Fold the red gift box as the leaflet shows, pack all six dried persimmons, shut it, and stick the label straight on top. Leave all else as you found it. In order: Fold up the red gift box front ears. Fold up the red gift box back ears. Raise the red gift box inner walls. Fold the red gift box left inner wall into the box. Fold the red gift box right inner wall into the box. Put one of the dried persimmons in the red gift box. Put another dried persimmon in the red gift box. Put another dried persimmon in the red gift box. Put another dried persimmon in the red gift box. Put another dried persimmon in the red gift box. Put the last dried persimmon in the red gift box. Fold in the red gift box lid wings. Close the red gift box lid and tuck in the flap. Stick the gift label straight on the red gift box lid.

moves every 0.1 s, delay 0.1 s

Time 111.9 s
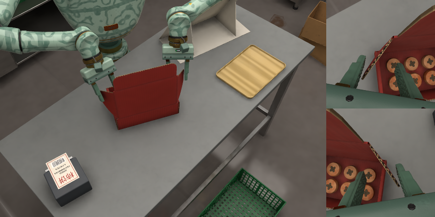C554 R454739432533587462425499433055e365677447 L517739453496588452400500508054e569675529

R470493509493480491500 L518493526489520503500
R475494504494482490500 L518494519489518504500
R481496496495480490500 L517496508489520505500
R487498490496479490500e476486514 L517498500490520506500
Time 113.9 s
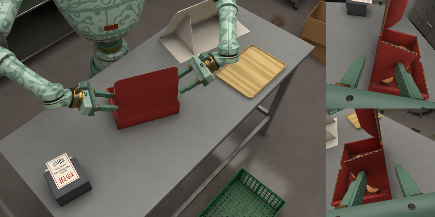C554 R462739426582550527532498405052e361695455 L515739444418550472468500595051e561698530

R517500506500500500479 L483499494500500500480
R512500502 L490499495
R506500499499501500480 L495499495500500500490
R503499498 L499499496500500500480
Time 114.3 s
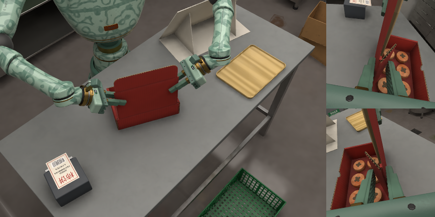C554 R469739429582550527532499405020e366696454 L508739441418550472468500595020e559699527

hold
L500499499
hold
hold
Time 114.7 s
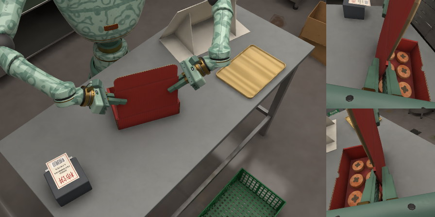C554 R469739428582550527532498405007e366696454 L508739441417550474470500595008e558699526

R499499498500501500523
R496499495500501500533
R488499495
R479500498499501500513
R471499496
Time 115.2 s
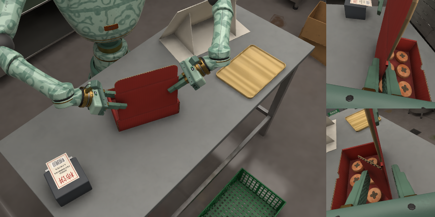C554 R467739427582550527532498405041e365696454 L508739440418550472468499595007e559699526

R466496490
R468487480497502506500e483480497
R472478471493504514508
R480467466489505520500
